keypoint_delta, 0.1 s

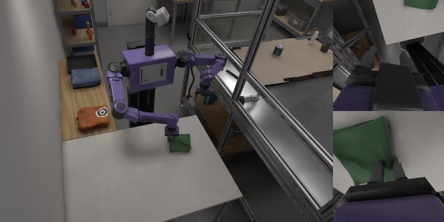R 133 1315 1043, 7 100 0, -100 7 0, 29. L 323 1098 1235, 0 100 0, -99 0 10, 71. Base. Camera 1329, 5 70 71, 100 -7 0

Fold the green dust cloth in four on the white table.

R503501499499500502508501502 L501500500 B500500500
